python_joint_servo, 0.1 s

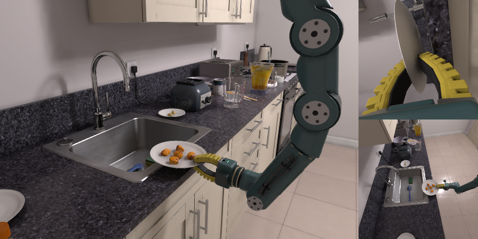R joints -84 -34 13 50 2 67 89, 88 216 27, 13 99 8, 1 8 -100, 2. Torso joints 603. Base. Camera -666 -78 459, 86 40 -33, 42 -91 -1
arm.servo_j([-1.471, -0.601, 0.227, 0.864, 0.030, 1.162, 1.560])
arm.gripper.move(0.002)
torso.move(0.603)
base.move(0.000, 0.000, 0.000)

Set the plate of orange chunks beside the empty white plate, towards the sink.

arm.servo_j([-1.491, -0.597, 0.225, 0.861, 0.052, 1.174, 1.549])
arm.gripper.move(0.000)
base.move(-0.045, 0.006, 0.000)
